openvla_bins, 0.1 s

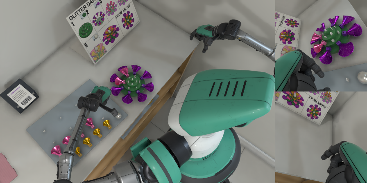R 291 -230 1150, -7 44 89, -59 -74 33, 52, tips 15 1 125, 15 92 126, 6 43 74, -10 40 66, -22 39 59. L -152 50 1118, -9 42 90, -38 82 -42, 12, tips 15 -28 125, 15 -66 125, 7 -43 74, -10 -40 66, -22 -39 60. Camera 1938, 8 -44 -89

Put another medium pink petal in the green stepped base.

128 128 128 128 128 128 137 128 128 128 128 128 128 128 128 128 128 128 128 128 128 128 117 143 120 126 137 142 31 128 128 128 128 128 128 128 128 128 128 128 128 128 128 128
